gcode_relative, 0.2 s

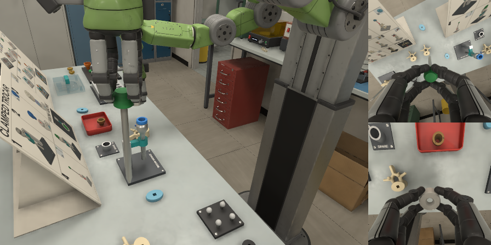R 486 -291 957, 1 0 -100, -4 -100 0, 17, tips 19 -16 146, 18 17 146, -18 18 146, -18 -17 146. L 672 205 1227, 0 0 -100, -43 -90 0, 1, tips 19 10 145, 18 -7 145, -18 -5 145, -18 6 146. Base. Camera 770 550 1389, -44 -74 -52, -87 49 4

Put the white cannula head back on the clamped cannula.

T1 G91 G1 X9.1 Y30.9 Z33.5 A0.2 B0.0 C6.7 S2.1
T1 M100 (thumb) 0.0 1.0 -1.0
T1 M100 (index) 0.0 -1.5 -1.0
T1 M100 (middle) 0.0 -1.0 -1.5
T1 M100 (ring) 0.0 1.0 -1.0
T2 G91 G1 X0.0 Y0.0 Z0.0 A0.0 B0.0 C0.0 S0.0
